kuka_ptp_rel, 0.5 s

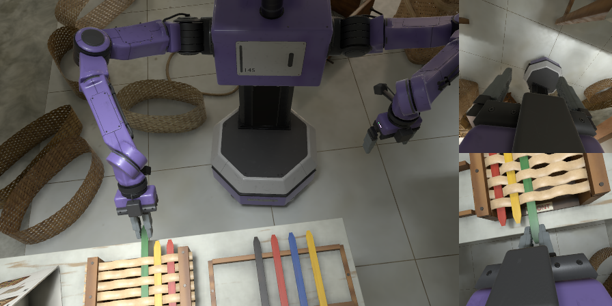R joints 130 55 47 94 -69 -57 42, 643 -315 854, 56 9 -82, 16 -99 0, 17. L joints 156 74 45 122 72 122 -161, 388 311 899, 0 0 -100, 30 -95 0, 94. Torso joints 549. Base. Camera 938 -30 1835, -47 -7 -88, -6 100 -5

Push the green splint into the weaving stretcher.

R: PTP_REL {A1 -4.77, A2 -5.76, A3 2.54, A4 -8.96, A5 3.70, A6 0.79, A7 -3.92}
R: GRIP(0.0)
